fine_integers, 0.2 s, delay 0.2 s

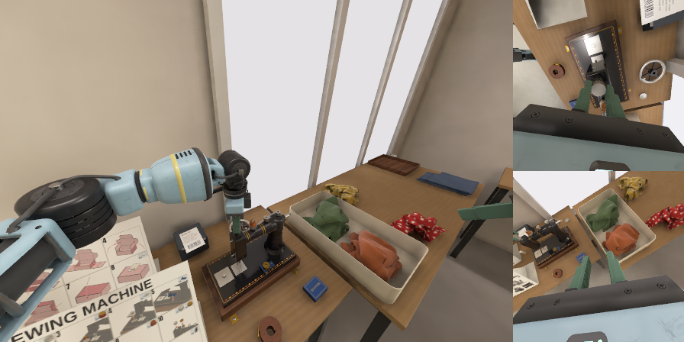R 376 -409 1249, 66 17 -73, 24 -97 -1, 30. L 522 71 1065, -1 1 -100, 100 9 -1, 24. Base. Camera 116 2 1464, 89 2 -45, 2 -100 0
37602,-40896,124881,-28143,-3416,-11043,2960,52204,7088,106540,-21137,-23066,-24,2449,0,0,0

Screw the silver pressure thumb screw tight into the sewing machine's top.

37570,-40902,124898,-28141,-3418,-11049,2960,52243,7067,106140,-21134,-23068,-23,1644,5,-8,-1
